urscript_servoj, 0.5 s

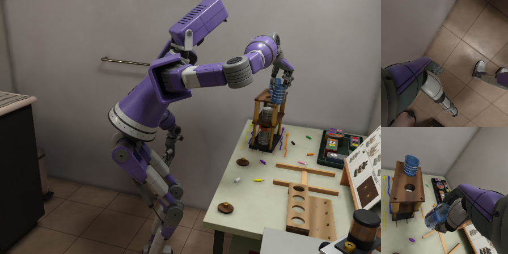R joints 137 47 -86 105 87 -73 36, 538 -112 1131, 0 0 -100, 90 43 0, 52, tips 15 10 125, 24 77 125, 7 78 126, -10 43 56. L joints -5 24 14 63 43 -59 19, 17 365 485, -53 -60 -59, -30 -52 80, 96, tips 15 12 123, 21 -106 124, 4 -106 125, -13 -107 122. Torso joints 406. Base. Camera 71 -1608 1512, 5 93 -37, 100 -3 5
servoj([2.3985, 0.8149, -1.4957, 1.8303, 1.5169, -1.2825, 0.6229]) # right
rq_move(118) # right
set_thumb([0.015, 0.010, 0.125]) # right
set_index([0.024, 0.077, 0.125]) # right
set_middle([0.007, 0.078, 0.126]) # right
set_ring([-0.010, 0.043, 0.056]) # right
servoj([-0.0788, 0.4102, 0.2374, 1.1066, 0.7542, -1.0311, 0.3383]) # left
rq_move(0) # left
set_thumb([0.015, 0.012, 0.123]) # left
set_index([0.021, -0.106, 0.124]) # left
set_middle([0.004, -0.106, 0.125]) # left
set_ring([-0.013, -0.107, 0.122]) # left
set_torso([0.406])
set_base([0.000, 0.000, 0.0000])

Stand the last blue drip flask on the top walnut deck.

servoj([2.4595, 0.4639, -1.4888, 1.6053, 1.5453, -1.2911, 0.6737]) # right
rq_move(156) # right
set_thumb([0.018, 0.033, 0.122]) # right
set_index([0.023, 0.065, 0.124]) # right
set_middle([0.006, 0.066, 0.123]) # right
set_ring([-0.010, 0.042, 0.056]) # right
servoj([-0.0811, 0.4108, 0.2388, 1.1116, 0.7554, -1.0331, 0.3394]) # left
set_base([0.000, 0.000, -0.0001])
